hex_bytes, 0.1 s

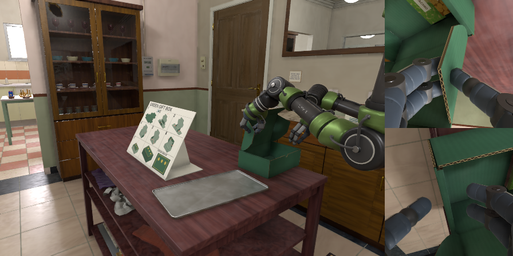R 491 316 1064, -35 92 17, -80 -19 -57, 35, tips 0 -27 145, 12 26 147, -12 25 147. L 250 243 967, 5 79 61, -100 5 2, 0, tips 0 8 145, 12 -8 148, -12 -4 144. Base. Camera 431, 0 24 97, 100 -1 0

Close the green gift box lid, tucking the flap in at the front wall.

7977F68477CE80079CB78800800800800800800800800800800800800800800800FFD8008408358007E580C8007B2858800800800
